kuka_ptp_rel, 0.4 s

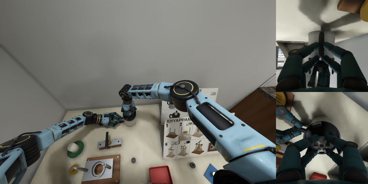R joints 84 -1 -115 58 -82 66 -59, 509 20 135, 0 -1 -100, 47 -88 1, 11, tips 19 -14 128, 19 14 129, -19 13 129, -19 -14 129. L joints 47 39 -87 62 152 -43 158, 497 107 68, 14 -85 -50, 99 16 0, 6, tips 19 9 131, 19 -12 130, -19 -13 130, -19 10 131. Torso joints 814. Base. Head -6 46. Camera 135 -7 735, 69 -7 -72, -10 -99 0

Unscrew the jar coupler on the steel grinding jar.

R: PTP_REL {A1 -0.09, A2 0.07, A3 0.22, A4 0.07, A5 -0.31, A6 0.05, A7 -47.83}
R: GRIP(0.0)
L: PTP_REL {A1 0.03, A2 0.09, A3 -0.01, A4 0.13, A5 -0.01, A6 0.03, A7 0.05}
L: GRIP(0.0)
